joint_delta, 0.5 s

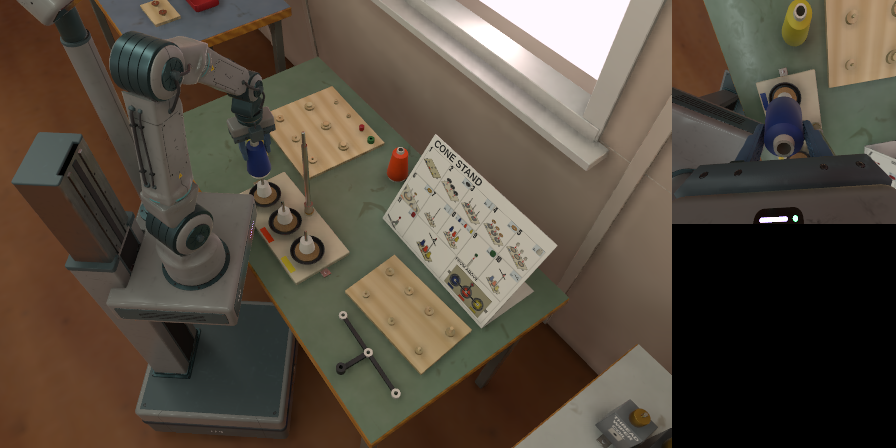R joints -55 4 15 135 -1 41 131, 174 302 223, 0 0 -100, 87 50 0, 53. Torso joints 497. Base. Camera 444 -636 1236, -4 58 -82, 100 6 0

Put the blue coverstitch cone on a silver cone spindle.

R500553496516483435510490 B500500500
